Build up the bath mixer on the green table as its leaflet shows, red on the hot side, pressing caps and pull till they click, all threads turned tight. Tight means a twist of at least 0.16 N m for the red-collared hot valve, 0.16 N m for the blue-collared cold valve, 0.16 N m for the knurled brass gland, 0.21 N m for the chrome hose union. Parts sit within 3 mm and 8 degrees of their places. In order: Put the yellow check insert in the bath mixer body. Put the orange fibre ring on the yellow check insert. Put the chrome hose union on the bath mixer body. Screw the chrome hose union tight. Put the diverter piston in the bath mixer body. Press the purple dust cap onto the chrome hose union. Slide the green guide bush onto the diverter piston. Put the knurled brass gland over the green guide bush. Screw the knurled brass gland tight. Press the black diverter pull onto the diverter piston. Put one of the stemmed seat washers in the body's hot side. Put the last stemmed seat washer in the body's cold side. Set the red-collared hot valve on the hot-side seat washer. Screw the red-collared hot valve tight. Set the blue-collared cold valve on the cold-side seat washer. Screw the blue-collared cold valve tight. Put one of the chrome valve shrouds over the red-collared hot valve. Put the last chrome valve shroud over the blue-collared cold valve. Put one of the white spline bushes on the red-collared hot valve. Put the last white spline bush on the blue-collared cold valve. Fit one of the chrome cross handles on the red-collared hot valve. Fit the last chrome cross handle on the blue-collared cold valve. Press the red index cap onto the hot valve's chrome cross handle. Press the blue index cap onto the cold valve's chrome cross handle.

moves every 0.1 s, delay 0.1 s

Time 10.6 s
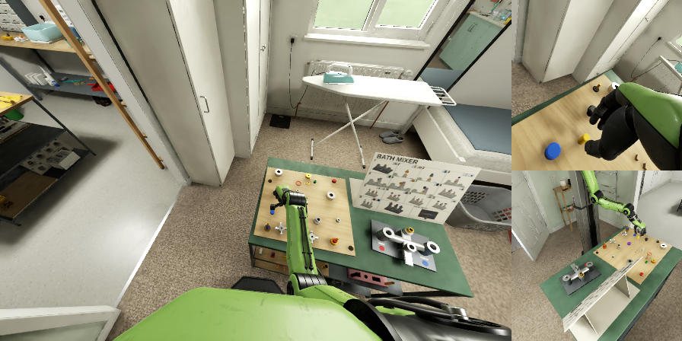C553 R530692347500600501490499600025t515527624i524567626m506567625r490540566e532633251

hold
R499509500
R499517500
R500520500
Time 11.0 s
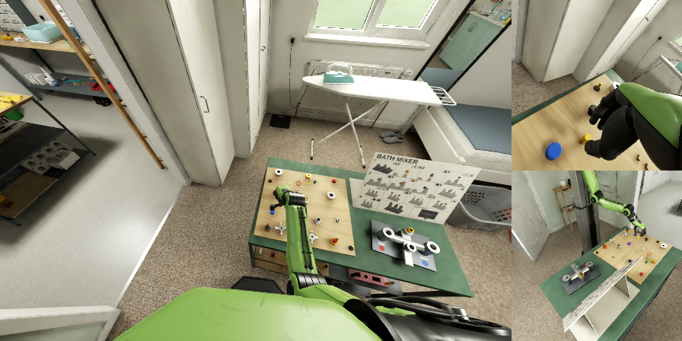C553 R529694347500600500490500600025t515527624i524567626m506567625r490540566e532633251

R500517501500501500500
R500510500
hold
R500500499
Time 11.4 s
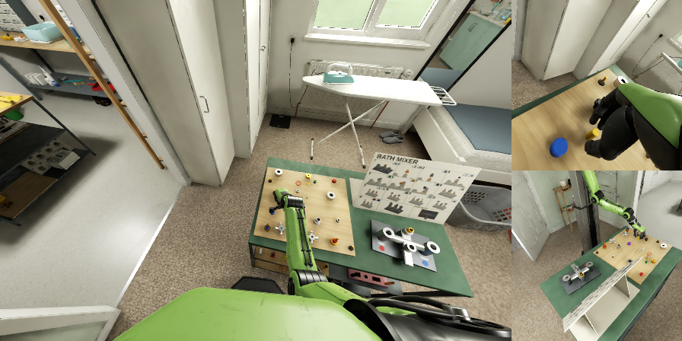C553 R529700347500600500491500600025t515527624i524567626m506567625r490540566e532633253

hold
Rt500504500i500495500m500496500
Rt500505500m500495500
Rt500505500i500494500m500495500
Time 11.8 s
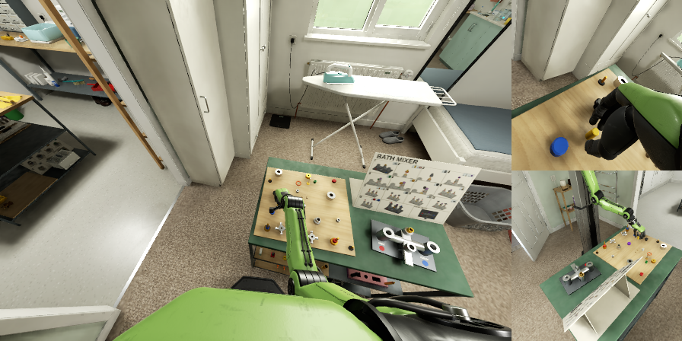C553 R530700347500600500491500600021t515528624i524565626m506565626r490540566e532633253

Rt500505500i500494500m500495500
Rt500504500i500494500m500495500
Rt500505500i500494500m500495500
Rt500505500i500494500m500494500
